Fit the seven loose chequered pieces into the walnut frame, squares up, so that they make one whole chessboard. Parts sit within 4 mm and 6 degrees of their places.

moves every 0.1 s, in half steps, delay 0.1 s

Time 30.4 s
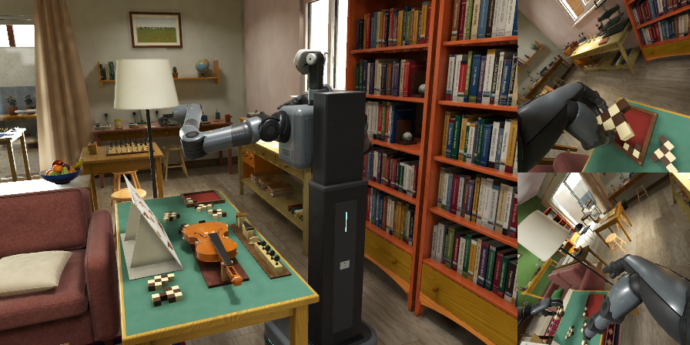C514 R536543793421533448457531585096t517487622i529606624m506607625r482607621e631591759 L424591739500600500469500405036t517479623i526427625m506426624r487458557e439563634

L538570545500564500500
L538574545502562500500
L534582542502558502500
L531592539500554502500
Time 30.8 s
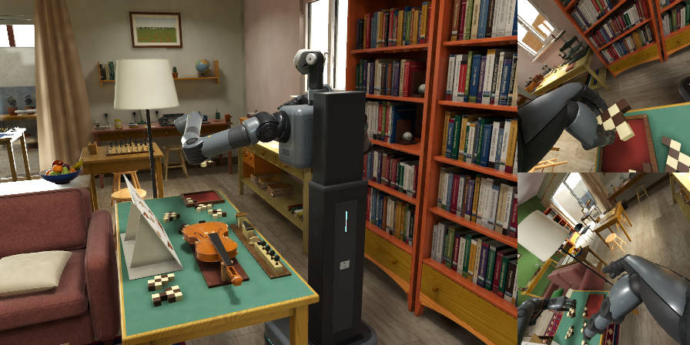C514 R536543793421533448458531585096t517487622i529606624m506607625r482607621e631591759 L433606749500600500429500430036t517479623i526427625m506426624r487458557e438572651

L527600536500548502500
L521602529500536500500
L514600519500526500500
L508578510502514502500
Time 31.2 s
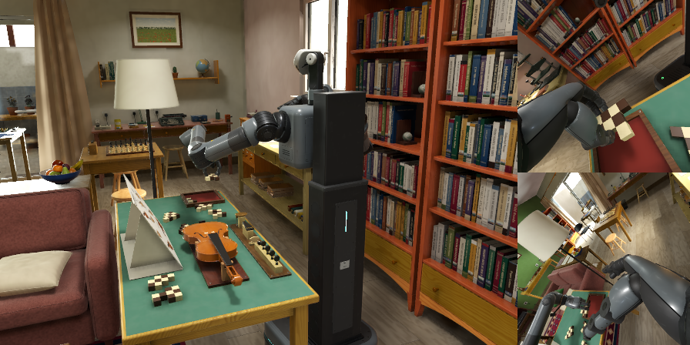C514 R536543793421533448458531585096t517487622i529606624m506607625r482607621e631591759 L438627756499600499409499459036t517479623i526427625m506426624r487458557e442580666

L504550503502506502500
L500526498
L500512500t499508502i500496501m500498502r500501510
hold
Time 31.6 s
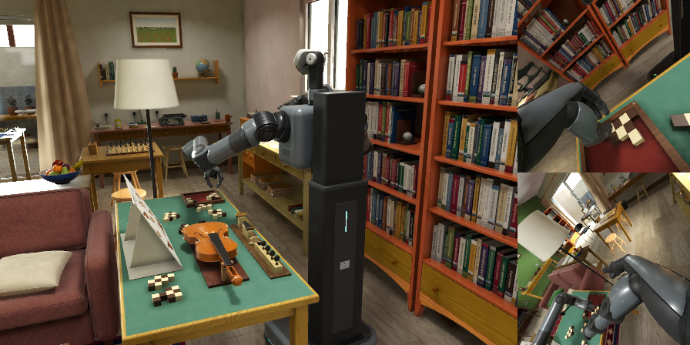C514 R536543793421533448457531585096t517487622i529606624m506607625r482607621e631591759 L440640757499600499406499466015t518465621i525435624m506433622r487458557e445584670

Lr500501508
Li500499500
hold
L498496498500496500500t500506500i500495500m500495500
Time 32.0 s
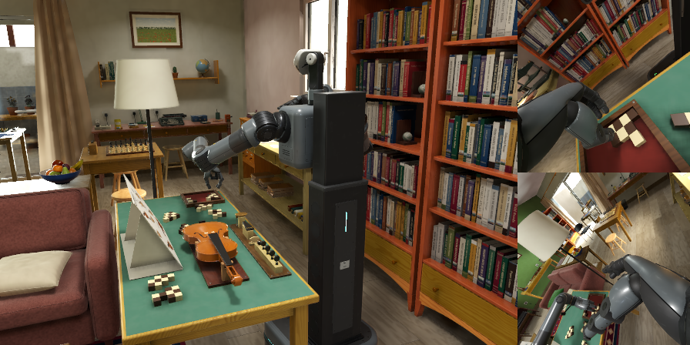C514 R536543793421532448457531585096t517487622i529606624m506607625r482607621e631591759 L439640758499600500406499466029t517476623i526430625m506430625r487460567e445584670

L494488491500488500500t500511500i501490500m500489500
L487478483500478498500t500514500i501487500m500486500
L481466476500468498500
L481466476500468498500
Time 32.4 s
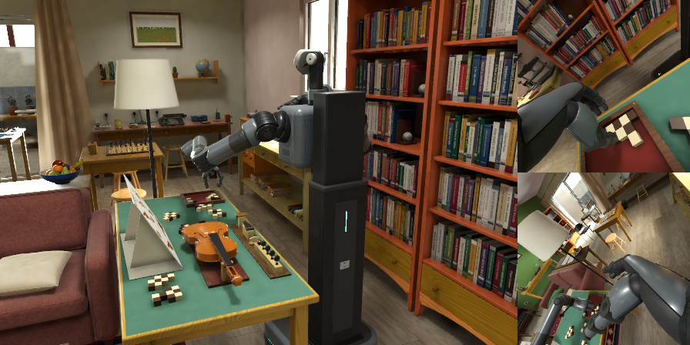C514 R536543793421532448457531585096t517487622i529606624m506607625r482607621e631591759 L438638756499600500409499458049t517486623i527420625m506420625r487460567e444584666

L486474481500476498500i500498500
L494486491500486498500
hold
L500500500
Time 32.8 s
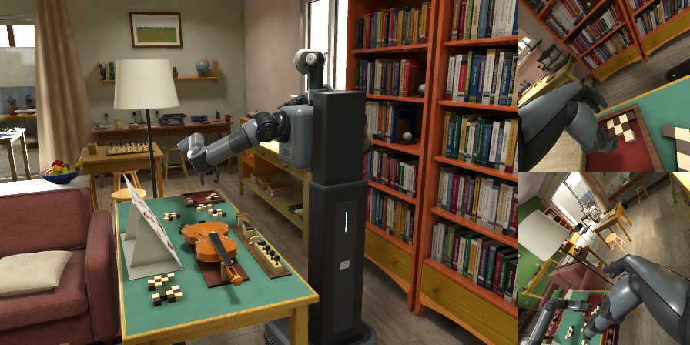C514 R536543793421532448457531585096t517487622i529606624m506607625r482607621e631591759 L435632752500600500419500442059t517491623i527416625m506415625r487460567e442583658

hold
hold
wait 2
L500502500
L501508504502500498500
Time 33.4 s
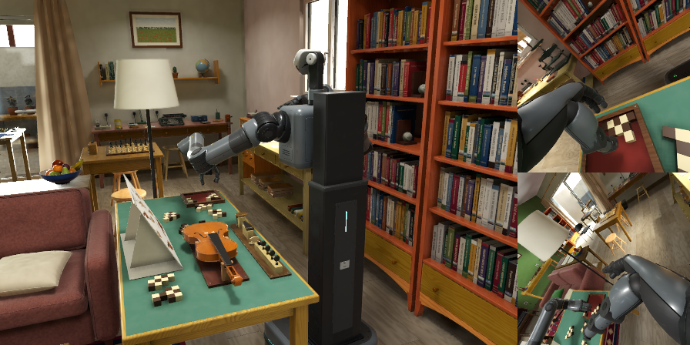C514 R536543793421532448457531585096t517487622i529606624m506607625r482607621e631591759 L435632752500600500419500442059t517491623i527415625m506415625r487460567e442583657

L502518509505500495500
L503532513509500488500
L505542517512500484500
L506546520512500484500
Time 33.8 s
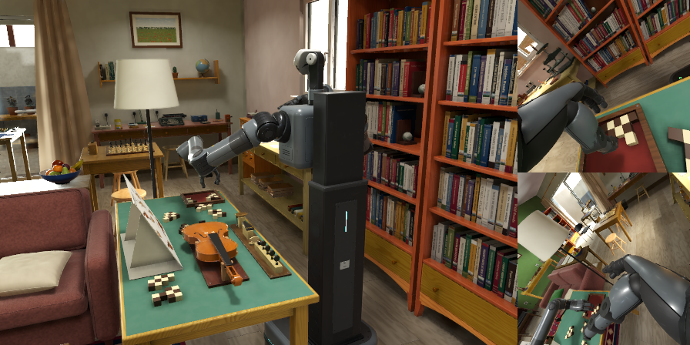C514 R536543793421533448457531585096t517487622i529606624m506607625r482607621e631591759 L436639755508600506419510442059t517491623i527415625m506415625r487460567e445587660

L506542520512500484500
L505530513509498488500
L504520509506500493500
L501518504
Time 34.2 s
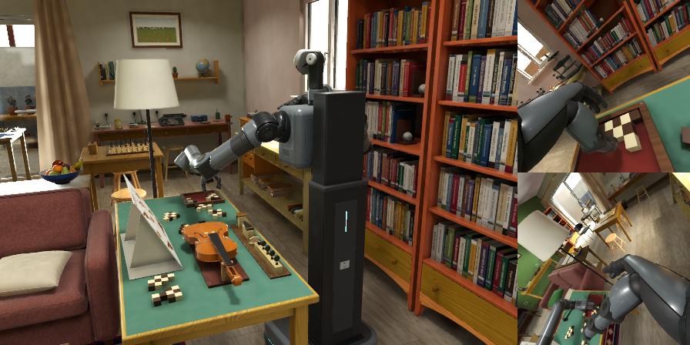C514 R536543793421533448457531585096t517487622i529606624m506607625r482607621e631591759 L438645758517598512421520442059t517491623i527415625m506415625r487460567e447590663

L500522500502500500500
L500522500
L500518500
L502510500
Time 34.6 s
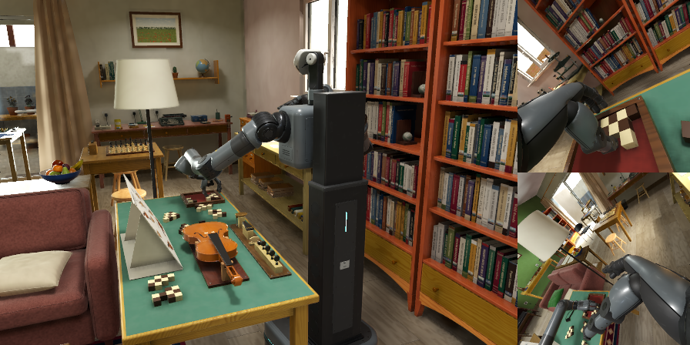C514 R536543793421533448457531585096t517487622i529606624m506607625r482607621e631591759 L438650758517598513421522443059t517491623i527415625m506415625r487460567e448592665

L506502501
L508500502
L508498502
L508500502
